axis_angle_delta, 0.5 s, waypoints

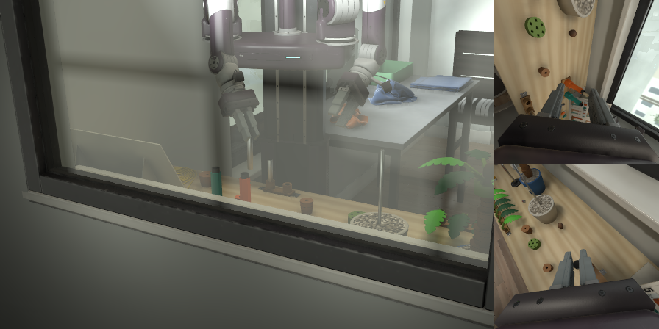R 482 36 257, 46 48 -75, 72 -69 0, 15. L 334 243 275, 67 -32 -67, 61 -28 74, 46. Base. Camera 2035 540 766, -89 -30 -34, -30 95 -3

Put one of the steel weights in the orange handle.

right position: 1.4 -1.2 -1.3; rotation: -0.36 0.49 -0.79 0.6; gripper: 0.8
left position: 0.0 0.0 0.0; rotation: 0.98 -0.08 -0.16 0.1
